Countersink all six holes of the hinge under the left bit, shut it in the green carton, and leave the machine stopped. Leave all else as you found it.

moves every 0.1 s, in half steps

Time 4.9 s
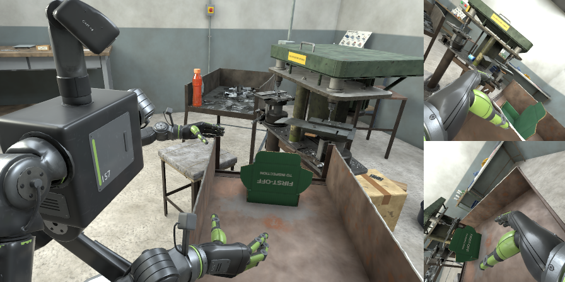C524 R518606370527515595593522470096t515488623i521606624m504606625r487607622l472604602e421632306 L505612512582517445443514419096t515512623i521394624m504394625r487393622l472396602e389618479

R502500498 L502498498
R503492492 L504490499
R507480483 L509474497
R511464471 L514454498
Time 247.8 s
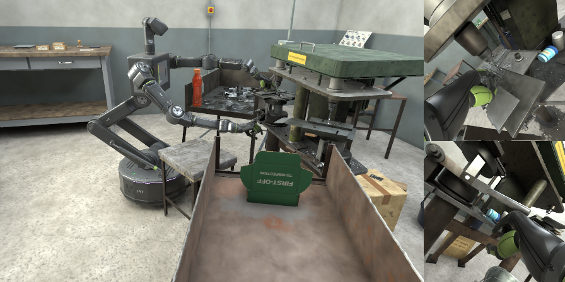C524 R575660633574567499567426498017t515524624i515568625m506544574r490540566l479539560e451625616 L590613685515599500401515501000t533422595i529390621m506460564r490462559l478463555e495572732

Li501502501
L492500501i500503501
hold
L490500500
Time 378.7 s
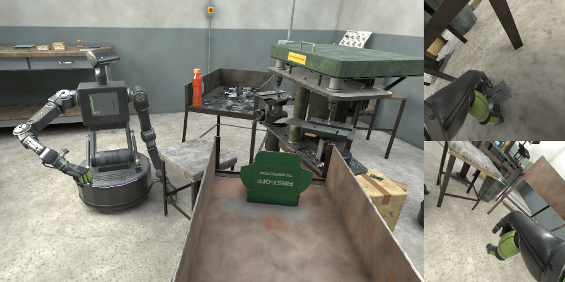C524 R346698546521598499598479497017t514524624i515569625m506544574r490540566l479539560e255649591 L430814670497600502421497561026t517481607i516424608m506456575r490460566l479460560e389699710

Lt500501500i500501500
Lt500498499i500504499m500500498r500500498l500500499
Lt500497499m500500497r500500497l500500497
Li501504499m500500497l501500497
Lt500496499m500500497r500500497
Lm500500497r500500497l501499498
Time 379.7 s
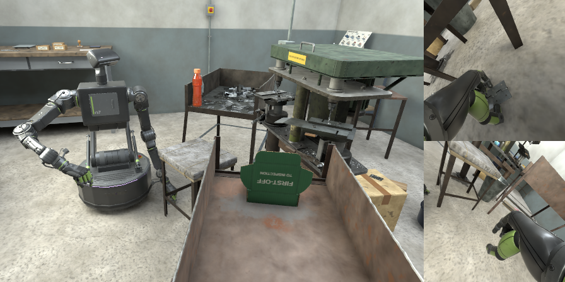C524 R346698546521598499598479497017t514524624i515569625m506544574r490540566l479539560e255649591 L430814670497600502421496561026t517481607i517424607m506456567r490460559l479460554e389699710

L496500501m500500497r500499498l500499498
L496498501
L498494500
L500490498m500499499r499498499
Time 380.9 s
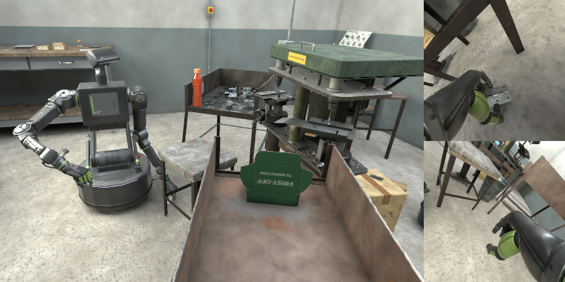C524 R346698546521598499598479497017t514524624i515569625m506544574r490540566l479539560e255649591 L429808670496600502421496562026t517481607i517424607m506455564r490458557l478459552e376699709

hold
hold
L500496500e498500500
L502492500e494498501
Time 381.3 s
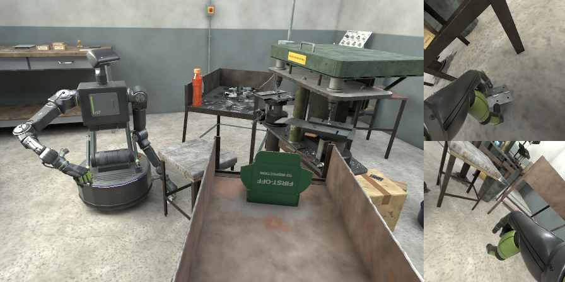C524 R346698546521598499598479497017t514524624i515569625m506544574r490540566l479539560e255648591 L429808670496600502421496562026t517481607i517424607m506455564r490458557l478459552e376699709

L500490500502500500500e491498503
L500490500e489500502
L498490500
L500490500
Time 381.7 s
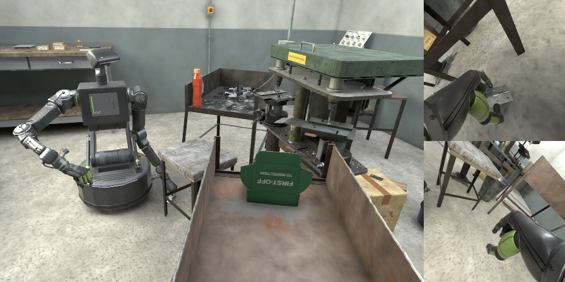C524 R346698546521598499598479497017t514524624i515569625m506544574r490540566l479539560e255649591 L429806670496600503421495562026t517481607i517424607m506455564r490458557l478459552e373698709

L500490500
L500490500
L498490500e494498509
L502488500
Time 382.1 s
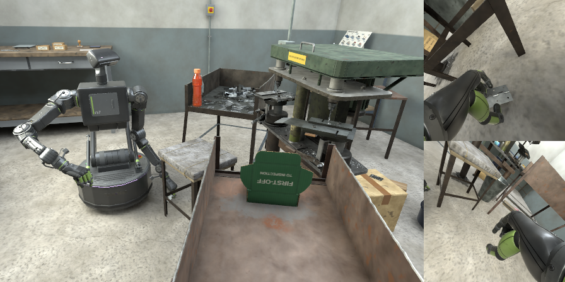C524 R346698546521598499598479497017t514524624i515569625m506544574r490540566l479539560e255649591 L429804670496600503421495562026t517481607i517424607m506455564r490458557l478459552e371698710

L502486498
L500486498
hold
L500496502
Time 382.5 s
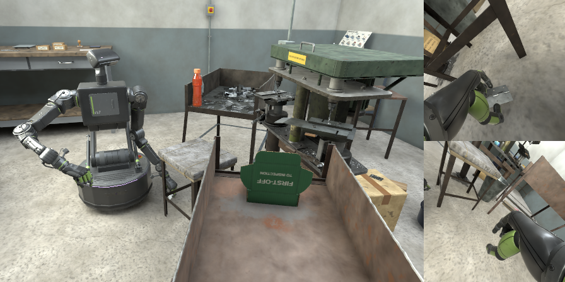C524 R346698546521598499598479497017t514524624i515569625m506544574r490540566l479539560e255649591 L429802670496600503421495561026t517481607i517424607m506455564r490458557l478459552e369698710

hold
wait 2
R500498500
R500492500e500494500 L500494500e505492507
R500484500e500486500 L500484500e505484507
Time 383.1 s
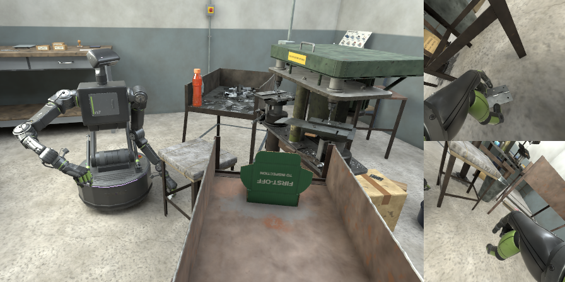C524 R346697546521598499598479497017t514524624i515569625m506544574r490540566l479539560e255648591 L429801670496600503421495561026t517481607i517424607m506455564r490458557l478459552e370697711

R502478500e500478500 L500478500e502478502
R502474500e500472500 L500472498e500472498
R500466500e500466500 L500466498e500466498
R500458500e500460500 L500458498e498460500
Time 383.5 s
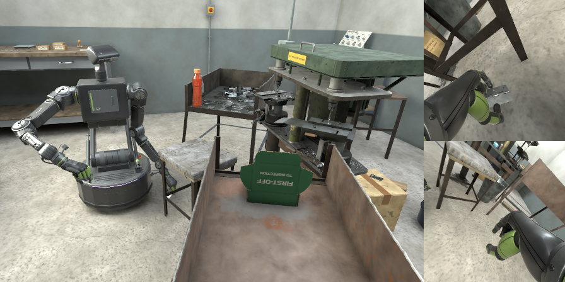C524 R346691546521598499598479497017t514524624i515569625m506544574r490540566l479539560e255642591 L429795670496600503421495561026t517481607i517424607m506455564r490458557l478459552e370691711

R500452500e500456500 L500452500e494458501
R500446498e498454498 L500446500e489456502
R500452500e500456500 L500452500e494458501
R500460500e500460500 L500460500e500460500
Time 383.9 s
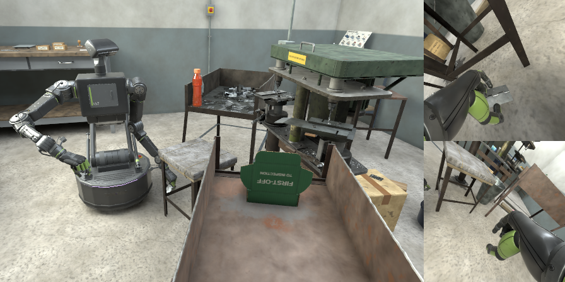C524 R346680546521598499598479497017t514524624i515569625m506544574r490540566l479539560e255632591 L429784670496600503421495561026t517481607i517424607m506455564r490458557l478459552e368682712

R500462500e502462500 L500462500e502460500
R502460498e502460500 L500460500e502460500
R502458500e500458500 L502456500e500458500
R500456500e500458500 L502456500e498458500
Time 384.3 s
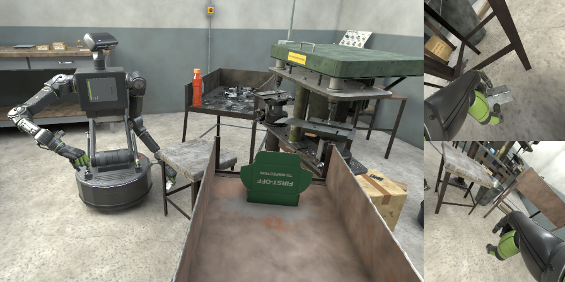C524 R346672546521598499598479497017t514524624i515569625m506544574r490540566l479539560e255624591 L429776670496600503421495561026t517481607i517424607m506455564r490458557l478459552e368673712

R500458500e500460500 L500458500e500458500
R500458500e500458500 L500458500e500458500
R500458500e500458500 L500458500e502458500
R500456500e500458500 L500456500e500458500
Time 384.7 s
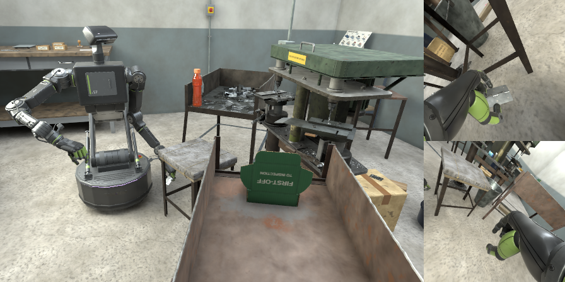C524 R346663546521598499598479497017t514524624i515569625m506544574r490540566l479539560e255615591 L429766670496600503421495561026t517481607i517424607m506455564r490458557l478459552e368664712

R502458500e500458500 L500458500e500458500
R502458500e502460500 L500460500e502460500
R500456500e500460500 L500458500e500458500
R500456500e500458500 L500456500e500458500
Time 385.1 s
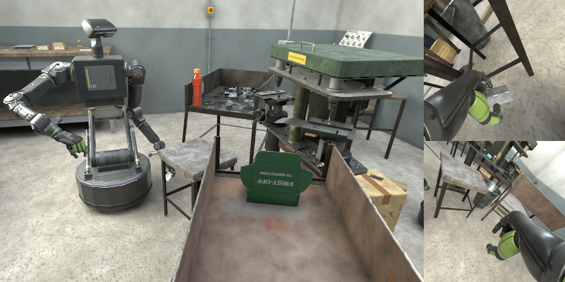C524 R346655546521598499598479497017t514524624i515569625m506544574r490540566l479539560e255606591 L429759670496600503421495561026t517481607i517424607m506455564r490458557l478459552e368655712

R500460500e500458500 L500458500e500458500
R500458500e500458500 L500456500e500458500
R500458500e500458500 L500458500e500458500
R500456500e500458500 L500456500e500458500
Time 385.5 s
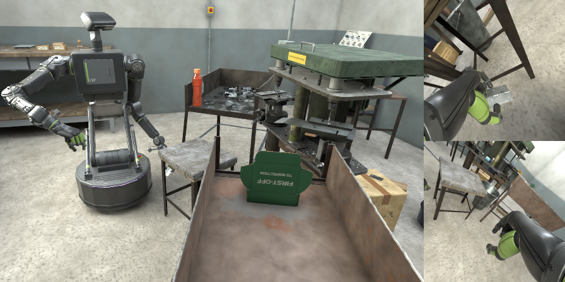C524 R346645546521598499598479497017t514524624i515569625m506544574r490540566l479539560e255596591 L429748670496600503421495561026t517481607i517424607m506455564r490458557l478459552e368646712

R500458500e500458500 L500458500e502458500
R502456500e500458500 L500458500e500458500
R502456500e500458500 L500458500e500458500
R502456500e500458500 L502456500e498458500
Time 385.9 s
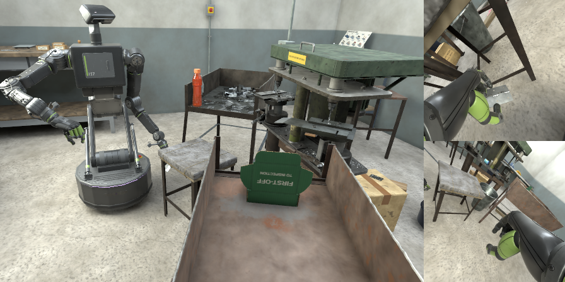C524 R346635546521598499598479497017t514524624i515569625m506544574r490540566l479539560e255587591 L429739670496600503421495561026t517481607i517424607m506455564r490458557l478459552e368637712

R500456500e500458500 L500456500e498458500
R500458500e500460500 L500458500e500458500
R500458500e500458500 L500458500e500458500
R500458500e500458500 L502458500e500458500
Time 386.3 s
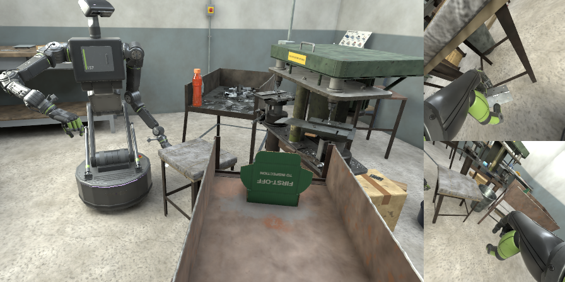C524 R346626546521598499598479497017t514524624i515569625m506544574r490540566l479539560e255578591 L429730670496600503421495561026t517481607i517424607m506455564r490458557l478459552e368628712

R500458500e500460500 L500458500e500460500
R500458502e500460500 L500458500e500460500
R502458502e500460500 L500460500e502460500
R500458500e500460500 L500460500e502460500
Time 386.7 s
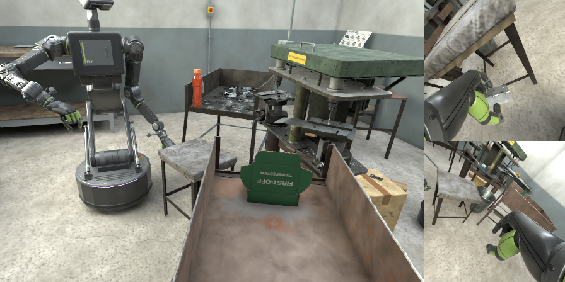C524 R346617546521598499598479497017t514524624i515569625m506544574r490540566l479539560e255569591 L429721670496600503421495561026t517481607i517424607m506455564r490458557l478459552e368619712

R500462500e502460500 L500462500e502460500
R500466500e502462500 L500466500e506460499
R502472502e502468500 L500472500e510464500
R502480502e502478500 L500480500e506476499
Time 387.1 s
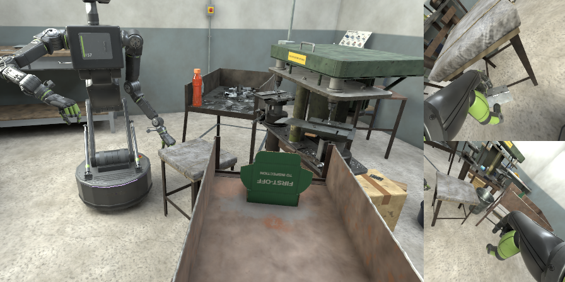C524 R346610545521598499598479497017t514524624i515569625m506544574r490540566l479539560e255561591 L429714670496600503421495561026t517481607i517424607m506455564r490458557l478459552e370610711

R500488502 L502488500e502488500
L502494502e498496500
L500496502
hold
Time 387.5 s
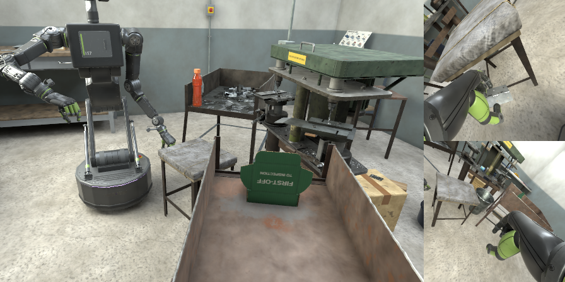C524 R346609546521598499598479497017t514524624i515569625m506544574r490540566l479539560e255560591 L429713670496600503421495561026t517481607i517424607m506455564r490458557l478459552e370609711

hold
R502486511499504496500i500498500 L500480498498502500500
R504476521499506492500t501510500i501489500 L500460498e478492521
R505466531498510487500 L499442496498504500500e473488530
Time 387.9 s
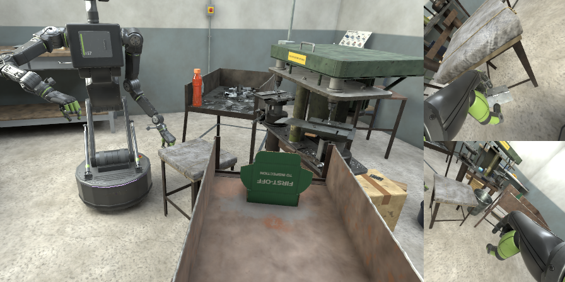C524 R347607548524597499597476495014t515526624i515566625m506544574r490540566l479539560e252560592 L430709670497600503422496562026t517481607i517424607m506455564r490458557l478459552e367608713

R505458539497514483500t500510500i500495500 L497434495498506498500e475484538
R506450548498516479500t500502500i500497500 L499428494498506498500e482482544
R509448552498516479500t500502500 L499428494498504500500e490482547
R510452548497514481500i500496499 L499428494498506500500e497482550
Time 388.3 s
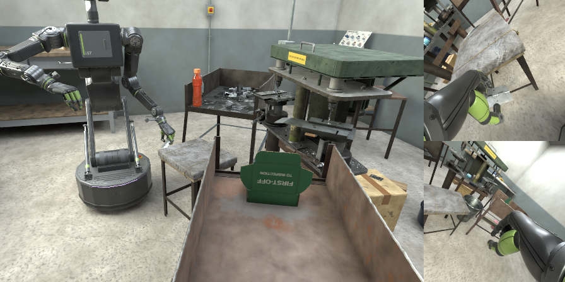C524 R349597557536593493592463485002t515534624i516559626m506544574r490540566l479539560e242557596 L430694668498600502424497565026t517481607i517424607m506455564r490458557l478459552e363604722

R507458540499512484500t501511497i502488496m500499498r500500498l500500498 L499430494498506500500e505482552
R505468531498510487500t500502499i500497499m500499500r501500500l500499500 L499430494498506500500e513480553
R504478521500506490500t501508497i502492497m500500499r500500499l500500499 L499430492498506500500e521478554
R504490511t500498501i500503501m500500501r500500501l500500501 L500430490498506500500e528480551
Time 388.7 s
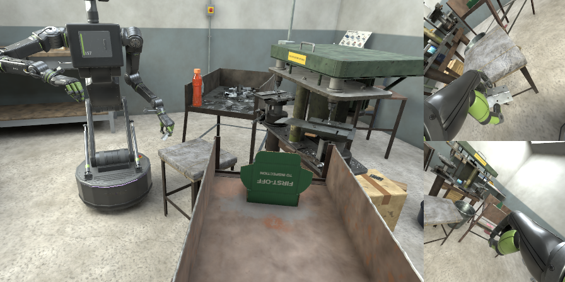C524 R350590564545589489586454479000t515539623i517552624m506543573r490540565l479539559e237555599 L430679667499600501427499568026t517481607i517424607m506455564r490458557l478459552e365600733

Rt500505499i500496499m500500499r500500499l500501499 L500430488498506500500e536480549
Rt500499501i499502501m500500497r500500497l501500497 L502434478498510500500e549482545
Rt500496501i499505501m500500501r500500501l500500501 L502440468496514499500e565486538
Rt499496502i499505502 L503446458494516499500e578488530
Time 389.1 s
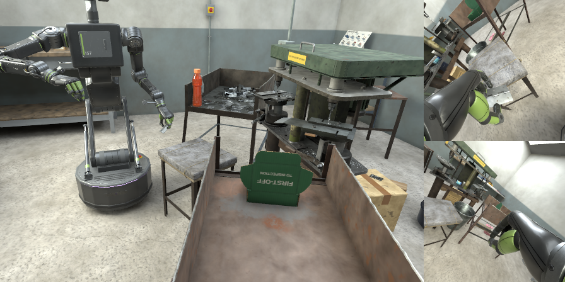C524 R350590564546588489586453479000t515539623i516554624m506543571r490540563l479539557e237555599 L430665662501600499432501573026t517481607i517424607m506455564r490458557l478459552e375596742

Rr500500502l500500502 L502450452494518497500e586490519
Rr500500501 L503454448496520497500e577496503
R500498500 L505456446496520497500e563504491
L506456444494520497500
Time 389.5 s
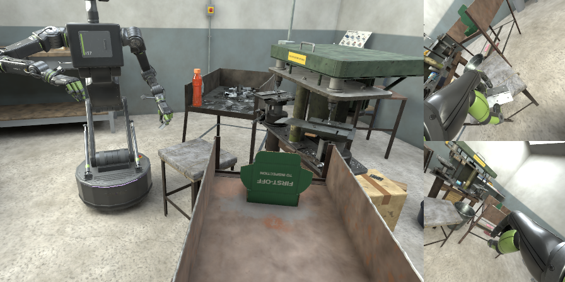C524 R351590564546588489586453479000t515536625i516558626m506543574r490540566l479539559e237555599 L431655651503600496443505582026t517481607i517424607m506455564r490458557l478459552e391596743

L503456446494520499500
L501454445494520499500
L501456447496518497500
L499454449496518497500
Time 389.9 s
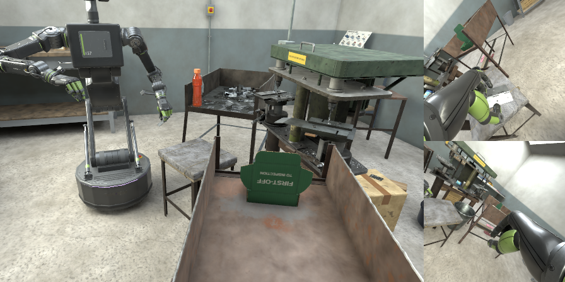C524 R351590564546588489586453479000t514536625i516558626m506543574r490540566l479539559e237555599 L431646639503600492456509589026t517481607i517424607m506455564r490458557l478459552e403597738

L496452451494520497500
L492450450494518497500
L490450452496516499500
L486448453496514499500
